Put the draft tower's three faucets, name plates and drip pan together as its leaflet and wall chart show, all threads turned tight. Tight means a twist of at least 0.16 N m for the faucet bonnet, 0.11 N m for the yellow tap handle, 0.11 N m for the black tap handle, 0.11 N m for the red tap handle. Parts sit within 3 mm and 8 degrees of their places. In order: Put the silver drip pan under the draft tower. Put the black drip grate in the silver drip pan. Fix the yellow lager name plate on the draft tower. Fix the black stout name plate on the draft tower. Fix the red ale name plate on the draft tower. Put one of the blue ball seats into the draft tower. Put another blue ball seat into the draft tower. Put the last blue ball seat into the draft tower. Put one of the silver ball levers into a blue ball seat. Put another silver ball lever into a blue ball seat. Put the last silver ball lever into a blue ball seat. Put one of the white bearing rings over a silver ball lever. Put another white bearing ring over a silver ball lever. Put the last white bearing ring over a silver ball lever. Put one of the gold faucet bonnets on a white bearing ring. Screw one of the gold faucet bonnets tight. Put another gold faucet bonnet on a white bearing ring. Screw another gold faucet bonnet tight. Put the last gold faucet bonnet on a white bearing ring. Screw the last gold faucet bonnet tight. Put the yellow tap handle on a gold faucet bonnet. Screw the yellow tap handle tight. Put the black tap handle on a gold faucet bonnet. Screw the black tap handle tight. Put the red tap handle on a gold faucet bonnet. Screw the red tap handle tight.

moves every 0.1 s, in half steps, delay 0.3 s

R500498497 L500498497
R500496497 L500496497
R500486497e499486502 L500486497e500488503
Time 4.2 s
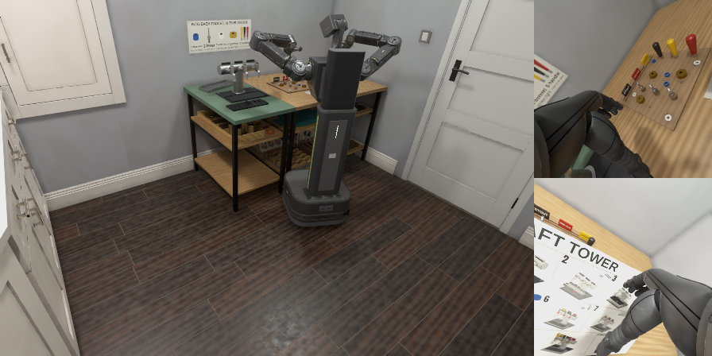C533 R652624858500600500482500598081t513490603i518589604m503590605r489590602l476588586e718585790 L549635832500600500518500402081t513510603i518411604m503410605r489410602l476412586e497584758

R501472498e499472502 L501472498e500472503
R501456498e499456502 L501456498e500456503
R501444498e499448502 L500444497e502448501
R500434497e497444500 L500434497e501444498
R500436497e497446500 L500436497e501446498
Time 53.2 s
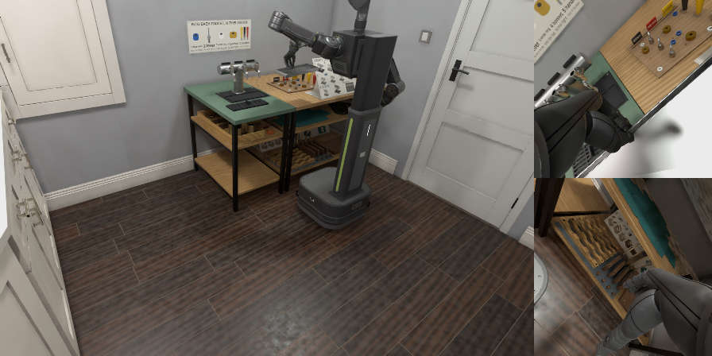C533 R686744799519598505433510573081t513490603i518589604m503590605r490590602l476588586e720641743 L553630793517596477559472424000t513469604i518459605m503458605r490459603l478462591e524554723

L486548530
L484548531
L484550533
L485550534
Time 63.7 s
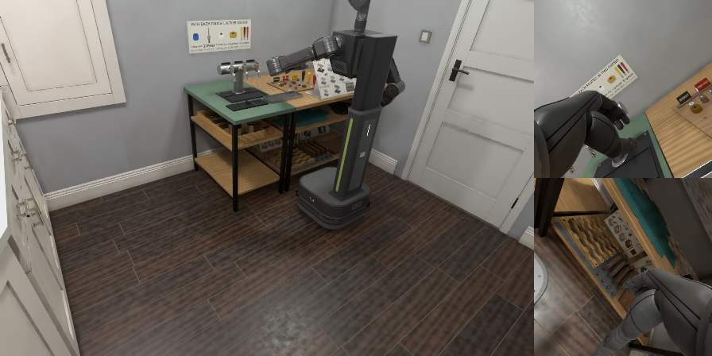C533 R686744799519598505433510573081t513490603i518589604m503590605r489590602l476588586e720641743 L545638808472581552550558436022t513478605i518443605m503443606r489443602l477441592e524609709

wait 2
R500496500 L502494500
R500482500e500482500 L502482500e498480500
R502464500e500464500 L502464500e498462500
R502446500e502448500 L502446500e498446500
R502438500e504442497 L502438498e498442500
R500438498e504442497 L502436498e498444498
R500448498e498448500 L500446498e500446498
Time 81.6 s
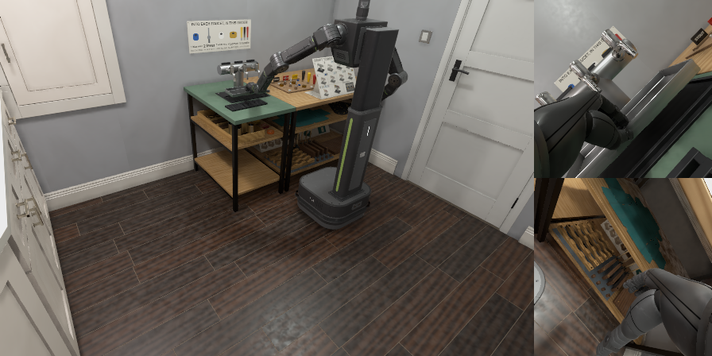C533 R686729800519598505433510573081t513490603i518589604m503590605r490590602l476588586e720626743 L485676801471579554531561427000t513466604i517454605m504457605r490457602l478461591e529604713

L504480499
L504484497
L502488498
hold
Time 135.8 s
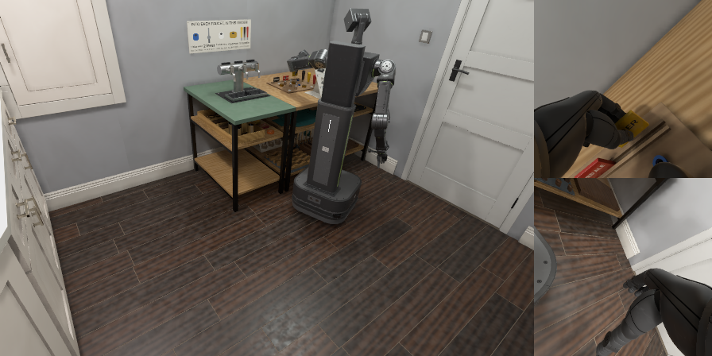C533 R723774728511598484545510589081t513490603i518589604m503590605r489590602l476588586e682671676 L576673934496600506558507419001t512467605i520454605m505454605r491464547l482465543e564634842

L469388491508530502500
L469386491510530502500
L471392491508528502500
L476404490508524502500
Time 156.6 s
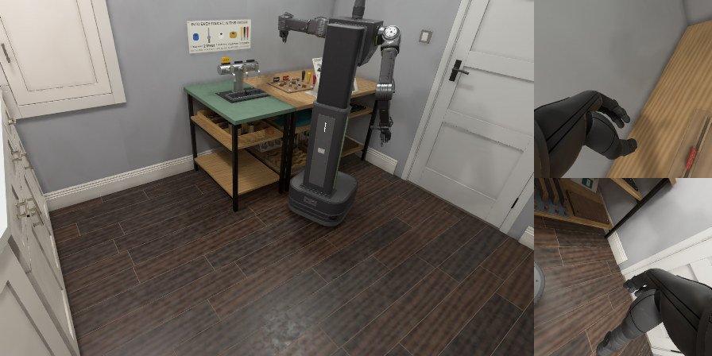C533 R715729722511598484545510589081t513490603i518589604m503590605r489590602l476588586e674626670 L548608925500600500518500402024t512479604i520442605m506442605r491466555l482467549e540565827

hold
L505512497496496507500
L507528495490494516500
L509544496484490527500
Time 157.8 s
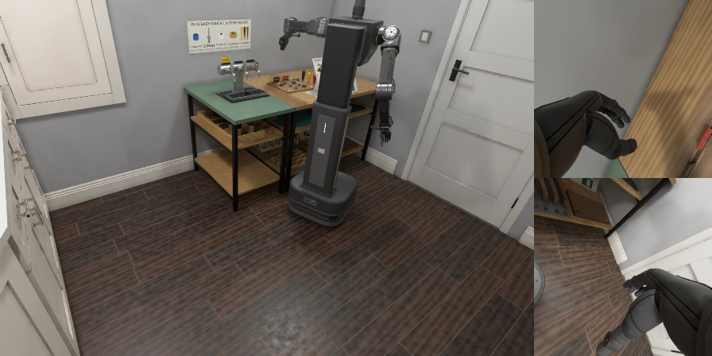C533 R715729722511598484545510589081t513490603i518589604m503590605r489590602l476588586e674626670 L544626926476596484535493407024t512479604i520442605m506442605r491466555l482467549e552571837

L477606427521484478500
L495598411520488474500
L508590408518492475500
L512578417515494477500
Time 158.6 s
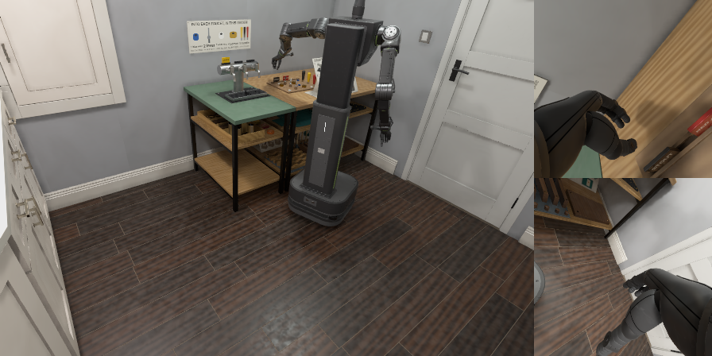C533 R715729722511598484545510589081t513490603i518589604m503590605r489590602l476588586e674626670 L534662910490599495556501417024t512479604i520442605m506442605r491466555l482467549e544578829

hold
hold
hold
L500516498
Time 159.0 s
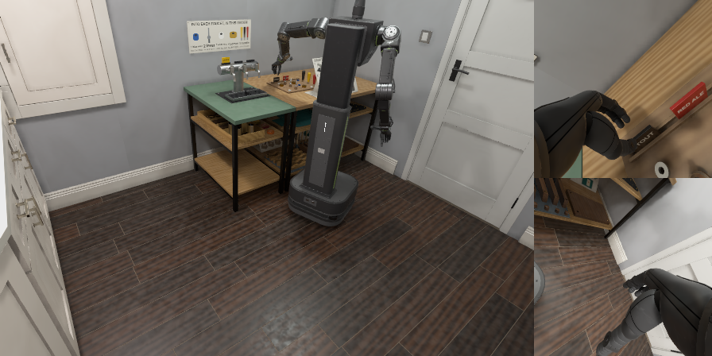C533 R715729722511598484545510589081t513490603i518589604m503590605r489590602l476588586e674626670 L535669906499600500558500418024t512479604i520442605m506442605r491466555l482467549e542578828

L500534498500498500500
L502548498e527532516
L502550498
L502542498500500500500
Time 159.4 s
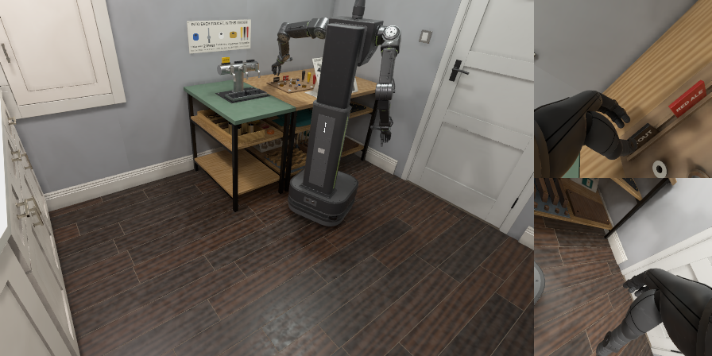C533 R715729722511598484545510589081t513490603i518589604m503590605r489590602l476588586e674626670 L535670905500600500558500418024t512479604i520442605m506442605r491466555l482467549e542578828

L500532498
L500520498
L500512498
L500506498
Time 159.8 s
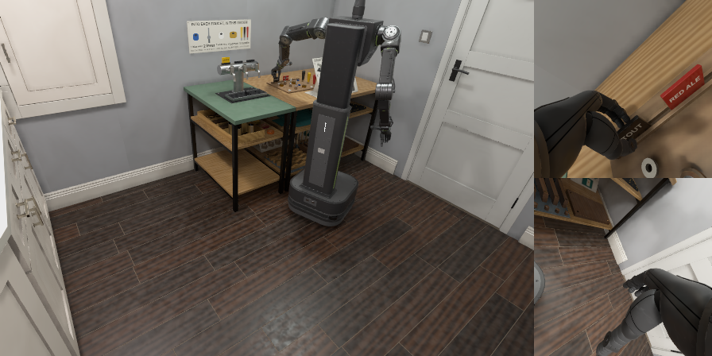C533 R715729722511598484545510589081t513490603i518589604m503590605r489590602l476588586e674625670 L536679905500600500558499419024t512479604i520442605m506442605r491466555l482467549e547584830

hold
hold
hold
Lt501498500i500502500m500503500l501501501
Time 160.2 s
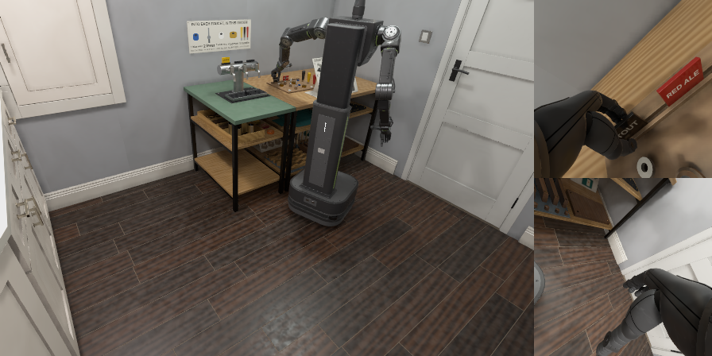C533 R715729722511598484545510589081t513490603i518589604m503590605r489590602l476588586e674625670 L535681905500600500558500419024t512479604i520442605m506442605r491466555l482467549e549586831

Lt501496500i500505500m500505500
Lt500496500
Lt500496500i500505500m500505500
Lt500497500i500505500m500505500
Lt500497500i500505500m500505500
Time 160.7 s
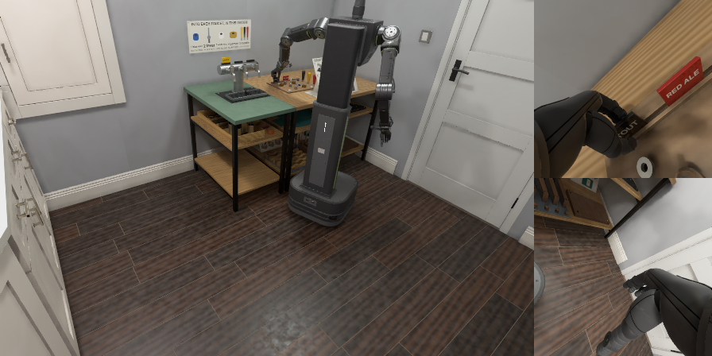C533 R715729722511598484545510589081t513490603i518589604m503590605r489590602l476588586e674625670 L535681905500600500558500419019t513477604i520445605m506446605r491466555l482467550e549587831

Lt500497500i500505500m500505500
Lt500496500i500505500m500505500
Lt500496500i500505500m500505500
Lt500496500i500505500m500505500
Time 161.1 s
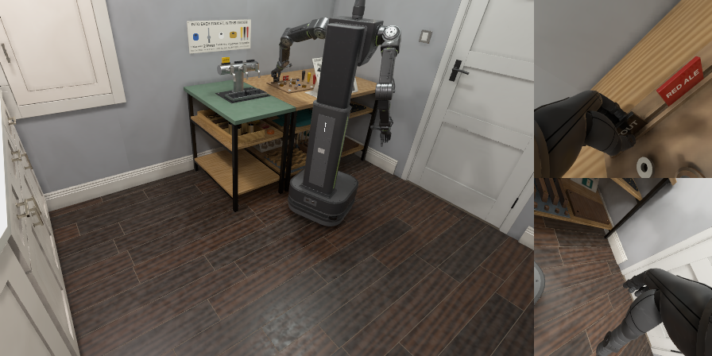C533 R715729722511598484545510589081t513490603i518589604m503590605r489590602l476588586e674625670 L535681905500600500558500419008t513472604i520452605m506452605r491466555l482467550e549587831

Lt500494498i499503498m499503498l500500499
Lt501487495i498506497m499506496r500500498l500500498
Lt502481491i498508495m499509494l501500498
Lt502482493r500500498l501500498
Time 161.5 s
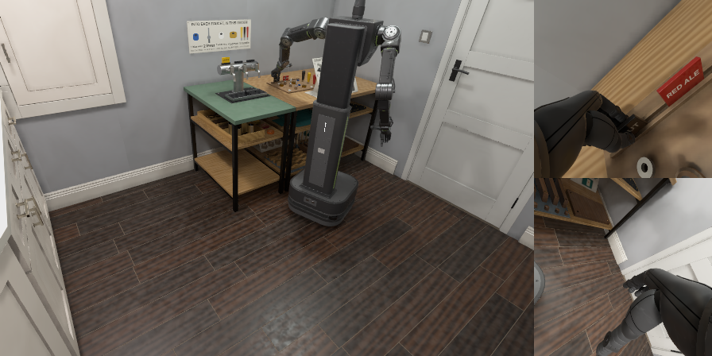C533 R715729722511598484545510589081t513490603i518589604m503590605r489590602l476588586e674625670 L535681905500600500558500419003t513471605i520455606m506455606r491466555l482467550e549586831

Li498510496m498510495r500500498l501500498
Lr500500498
Lr500500498l500500498
hold
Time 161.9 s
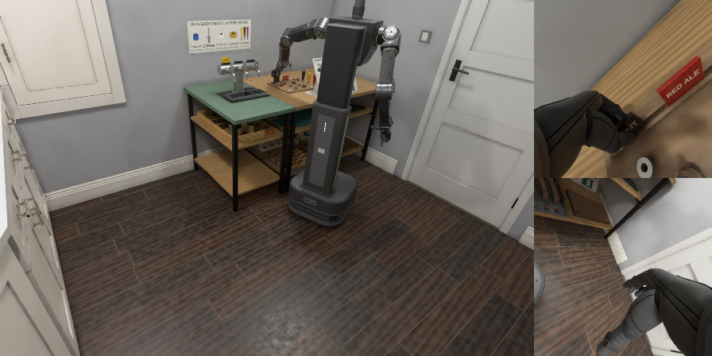C533 R715729722511598484545510589081t513490603i518589604m503590605r489590602l476588586e674625670 L535681905500600500558500419001t513469604i520455605m507455605r491466553l483467548e549587831

Lt503482493i498509496r500500498l500500498
hold
Lr500500498l500499498
L502492498
L502486498
L502476498r500499499l500499499
L501466496
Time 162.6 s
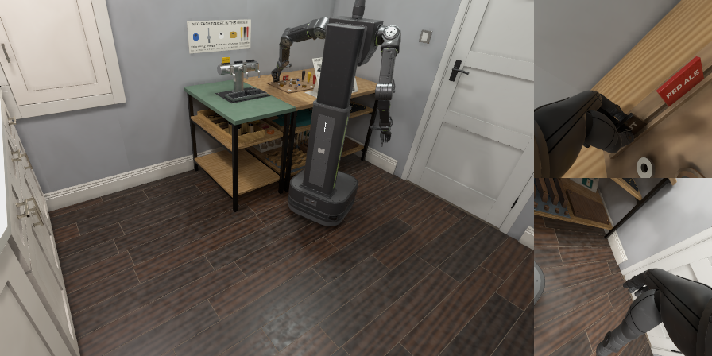C533 R715729722511598484545510589081t513490603i518589604m503590605r489590602l476588586e674625670 L535681905500600500558500419001t512469604i520456605m503456605r492467550l482467544e549587831

L501460496
L500460498
L500472498t502482493i498510496r500499499l500499500
hold
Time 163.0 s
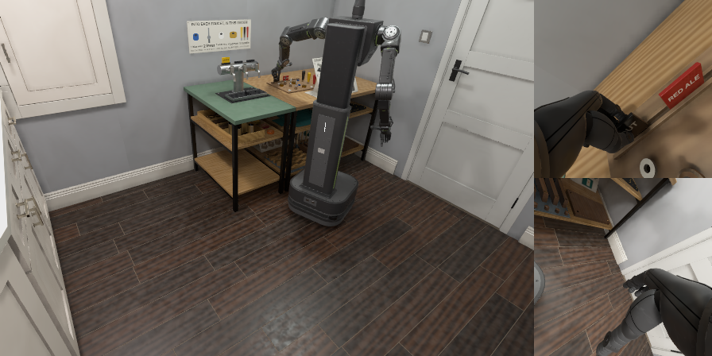C533 R715729722511598484545510589081t513490603i518589604m503590605r489590602l476588586e674625670 L536678905500600500558500419001t512469604i520456605m503456605r492466548l482466543e547584830

L500494498
hold
hold
hold
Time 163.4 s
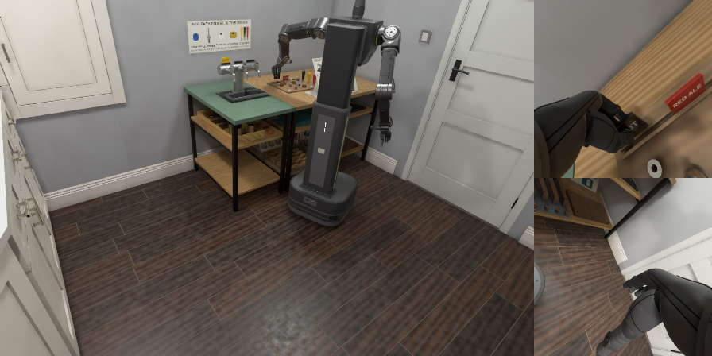C533 R715729722511598484545510589081t513490603i518589604m503590605r489590602l476588586e674625670 L536673905500600500558500419001t512469604i521456605m503456605r492465547l482465543e544581829

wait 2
L502498498e497508495
Le494514490
Lt501482492i496510495m501510494r500499500e491520486
L500498498e491522484
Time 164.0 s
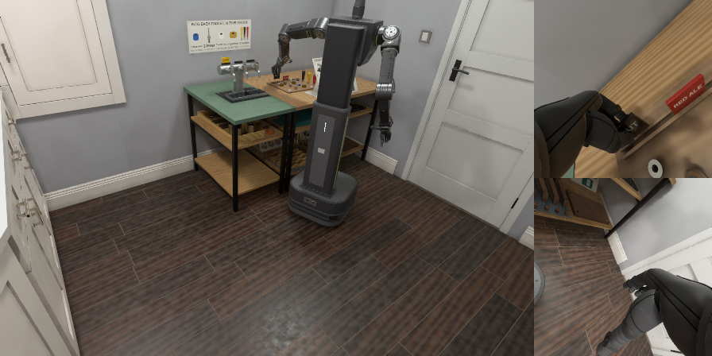C533 R715729722511598484545510589081t513490603i518589604m503590605r489590602l476588586e674625670 L535673905500600500558500419001t512469604i521456605m503456605r492465547l481465543e544580829

Le492524482
Lt502482493m503510494e492524482
Le492528480
Le494530480
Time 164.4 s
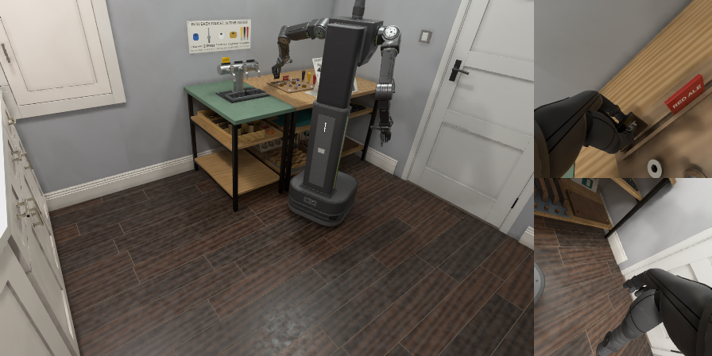C533 R715729722511598484545510589081t513490603i518589604m503590605r489590602l476588586e674626670 L536673905500600500558499419001t512470604i518456605m501457604r492464547l481465543e543583827

Lt501481493i499510496m502509495e495536476
Le497540475
Lm501508496e500548471
Lt500482493m499506497e504552470
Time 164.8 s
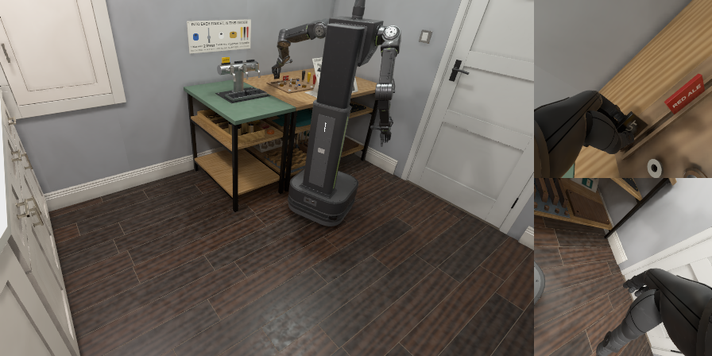C533 R715729722511598484545510589081t513490603i518589604m503590605r489590602l476588586e674626670 L536673905500600500558499418001t512470604i519456605m504457604r492464547l482465543e542589823

Le511558470
Le517564469
L498498498e520556476
Lt502482493m499509495e514536485
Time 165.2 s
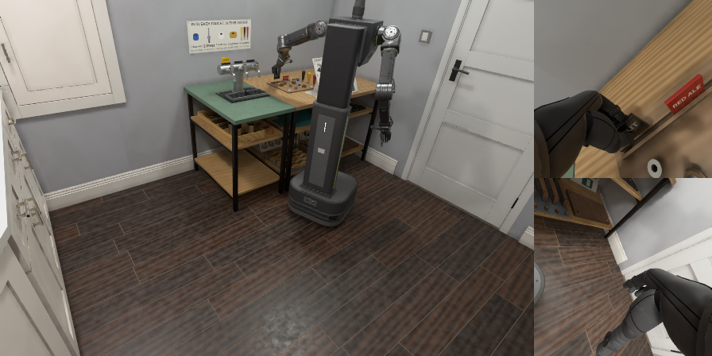C533 R715729722511598484545510589081t513490603i518589604m503590605r489590602l476588586e674626670 L536673905501600499558499418001t512469604i519456605m506455605r492464547l482465543e542597818

hold
hold
hold
L500476498502500502500
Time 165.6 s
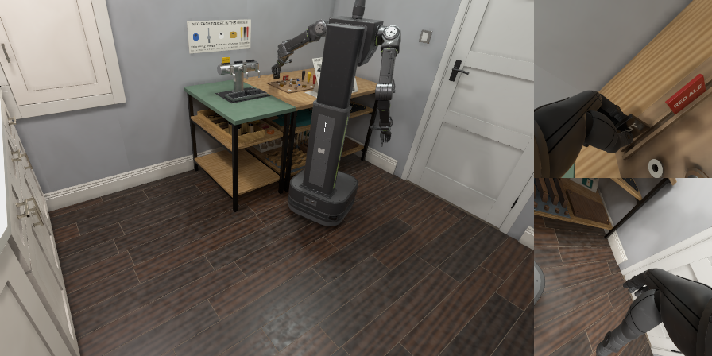C533 R715729722511598484545510589081t513490603i518589604m503590605r489590602l476588586e674625670 L536673905501600500558499419001t511469604i519457605m506455606r492464547l482465543e544604815

L500452498503500503500
L500424498505500503500
L502406498505500503500
L503390497505500505500
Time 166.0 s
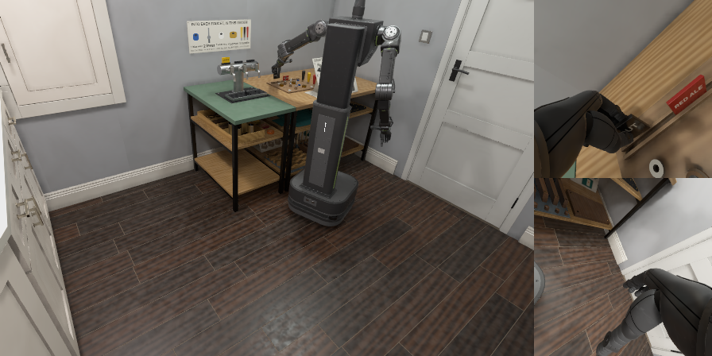C533 R715729722511598484545510589081t513490603i518589604m503590605r489590602l476588586e674626670 L535672905500600500558500419001t511469604i519457605m506455606r492464547l482465543e544604815

L505384497507500506500t503482493
L505384497507500506500
L502390498505500503500
L502400498505500503500
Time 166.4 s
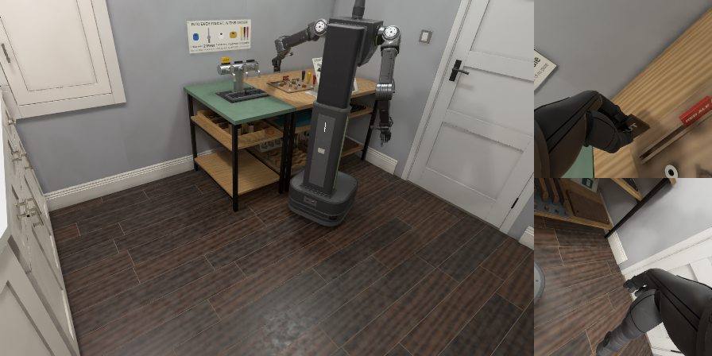C533 R715729722511598484545510589081t513490603i518589604m503590605r489590602l476588586e674626670 L535653905497600504558505419001t511469604i519457605m506455606r492464547l482465543e536595811

L502412498503500503500
L502426498503500503500
L502438498503500503500
L502460498
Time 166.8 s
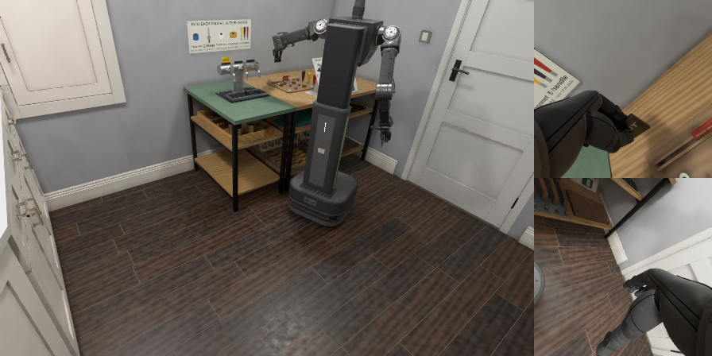C533 R715729722511598484545510589081t513490603i518589604m503590605r489590602l476588586e674626670 L536638905495600508558509419001t512469604i519456605m506455605r492464547l482465543e533591809

L500480498
hold
Lt504482493m498510495
hold
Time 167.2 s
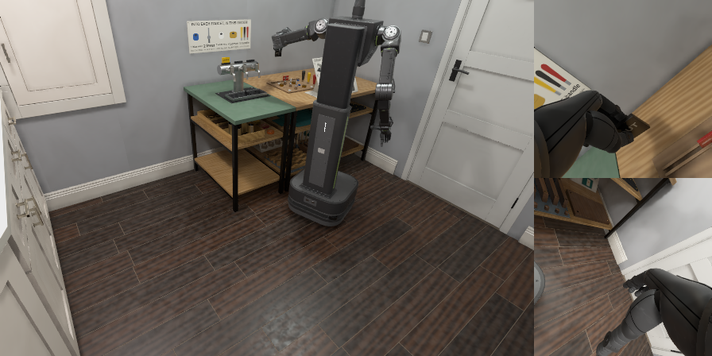C533 R715729722511598484545510589081t513490603i518589604m503590605r489590602l476588586e674626670 L536629905494599509558511419001t512469604i519456605m506455605r492464547l482465543e532589809

hold
R500496498 L502494498e498488502
R500486498e500486500 L502484498e498478502
R500470498e500470500 L502468498e498464502
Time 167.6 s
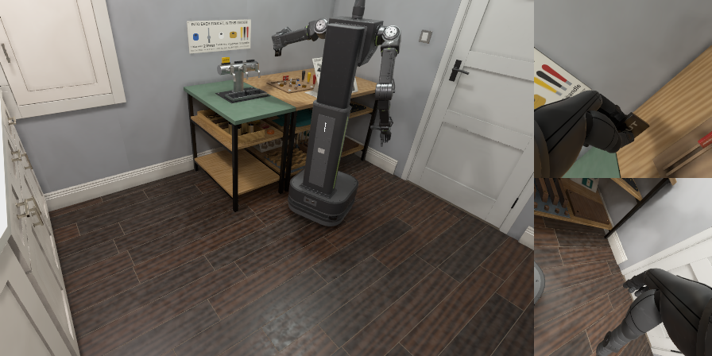C533 R715729722511598484545510589081t513490603i518589604m503590605r489590602l476588586e674626670 L535628905494599509558511419001t513469604i519456605m504456605r492464547l482465543e532589809

R502454500e500456500 L500450498e500454502
R502440500e497444495 L500436498e500446502
R502438498e497442495 L500434498e500444502
R500442498e499444496 L502440498e500446502
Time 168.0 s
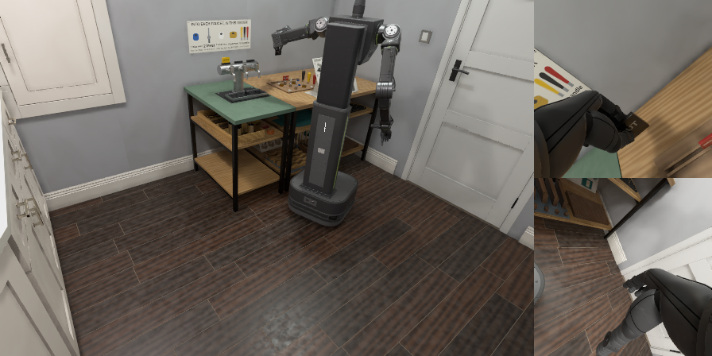C533 R715726722511598484545510589081t513490603i518589604m503590605r489590602l476588586e674623670 L536625905494599509558511419001t513469604i519456605m504456605r492464547l482465543e532586809

R500448498e500448498 L502446498e500448502
R500450500e500450500 L502448498e500450500
R500452500e500450502 L502448498e500450500
R500448498e498448500 L500446498e500448500
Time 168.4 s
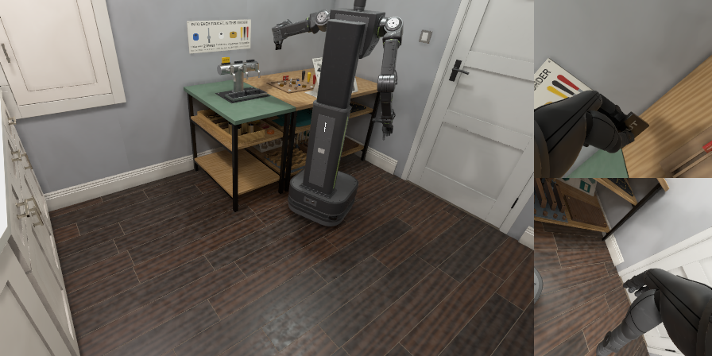C533 R715716722511598484545510589081t513490603i518589604m503590605r490590602l476588586e674614669 L535615905494599509558511419001t513469604i519456605m504456605r492464547l482465543e532577809

R500450498e500448502 L500448498e500448500
R500448498e500448502 L500448498t502482492m500510494e500448500
R500456498e501450506 L502454498e502448500
R502468500e502462509 L502466498e502456500
